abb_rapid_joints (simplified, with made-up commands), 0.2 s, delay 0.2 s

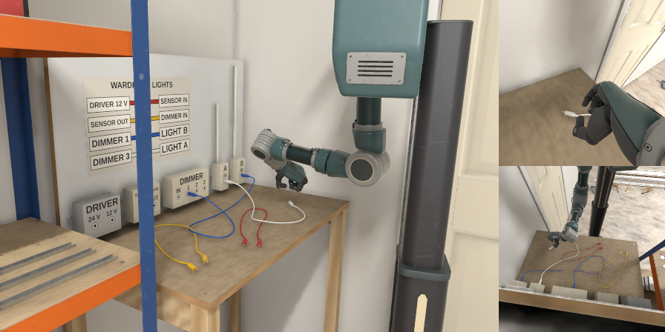R joints -8 4 18 103 -37 -108 141, 284 -428 68, 19 -43 -88, -93 -37 -2, 11, tips 17 29 107, 17 66 108, 7 44 74, -10 40 66, -21 39 60. Torso joints 915. Base. Camera 19 924 442, 28 -94 -21, -96 -29 2
MoveAbsJ [-7.8,4.3,18.2,103.0,-37.5,-108.0,141.1], v10, fine, tool0;
g_MoveTo 10.9;
Set_thumb [16.9,28.7,106.6];
Set_index [17.4,65.7,107.9];
Set_middle [6.7,43.5,73.8];
Set_ring [-9.7,40.1,65.7];
Set_little [-21.5,39.0,59.8];
Set_torso [914.9];
Set_base [0.0,0.0,0.0];

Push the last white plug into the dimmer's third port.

MoveAbsJ [-8.2,2.6,19.0,99.3,-38.6,-106.0,145.0], v80, fine, tool0;
g_MoveTo 11.0;
Set_thumb [16.1,28.5,106.9];
Set_index [17.3,65.4,107.8];
Set_middle [6.7,44.2,73.4];
Set_ring [-9.8,40.1,65.8];
Set_little [-21.4,39.2,59.5];
Set_base [0.1,-0.1,0.0];
